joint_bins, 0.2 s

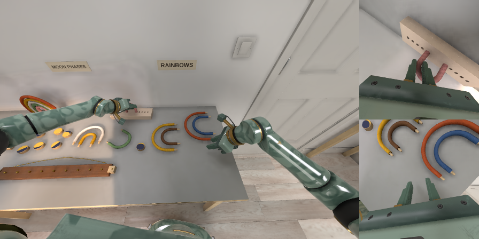R joints 44 36 -50 113 -150 88 -35, 467 -90 73, 22 47 -85, 90 -43 0, 34. L joints 68 61 -80 85 -128 25 -129, 642 361 81, 74 -23 -63, -12 88 -46, 15. Torso joints 298. Base. Camera 160 12 552, 67 10 -74, 15 -99 0

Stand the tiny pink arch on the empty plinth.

128 128 128 128 128 128 128 78 128 128 128 128 128 129 128 70 128 128 128 128
